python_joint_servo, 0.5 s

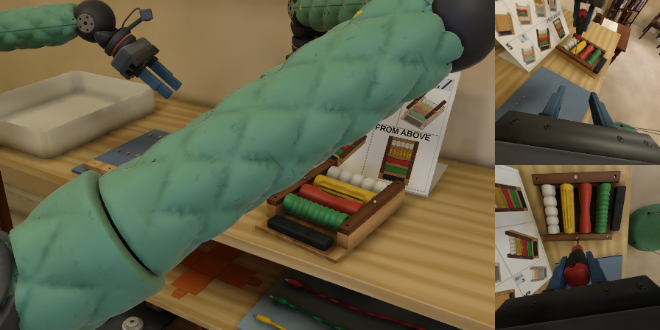R joints 125 35 -122 93 -63 79 -48, 829 -183 215, 1 -1 -100, -99 -10 -1, 33. L joints 100 55 -86 120 106 -47 -6, 707 81 248, 26 -72 -64, -94 -34 0, 46. Torso joints 464. Base. Camera -125 -674 611, 75 50 -44, 56 -83 0
right.servo_j([2.186, 0.607, -2.132, 1.625, -1.093, 1.381, -0.843])
right.gripper.move(0.033)
left.servo_j([1.748, 0.962, -1.507, 2.088, 1.845, -0.823, -0.113])
left.gripper.move(0.046)
torso.move(0.464)
base.move(0.000, 0.000, 0.000)

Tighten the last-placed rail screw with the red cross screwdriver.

right.servo_j([2.198, 0.598, -2.156, 1.623, -1.076, 1.366, -0.615])
right.gripper.move(0.000)
